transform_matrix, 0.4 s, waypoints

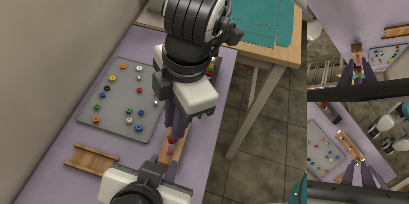R 379 -133 160, 0 0 -100, -62 78 0, 21. L 384 -72 111, -5 -70 -71, 100 -7 -1, 28. Base. Camera 355 151 605, 14 -59 -79, -96 -27 3
right matrix: -0.785 -0.620 -0.001 0.379 -0.620 0.785 -0.003 -0.133 0.003 -0.001 -1.000 0.160; gripper: 0.021
left matrix: 0.042 0.998 -0.050 0.384 0.709 -0.065 -0.702 -0.072 -0.704 -0.006 -0.710 0.111; gripper: 0.028
base: 0.000 0.000 0.000

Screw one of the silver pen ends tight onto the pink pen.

right matrix: -0.506 -0.863 0.002 0.379 -0.863 0.506 -0.001 -0.133 0.000 -0.002 -1.000 0.160
left matrix: 0.042 0.998 -0.051 0.384 0.709 -0.066 -0.702 -0.072 -0.704 -0.006 -0.710 0.111
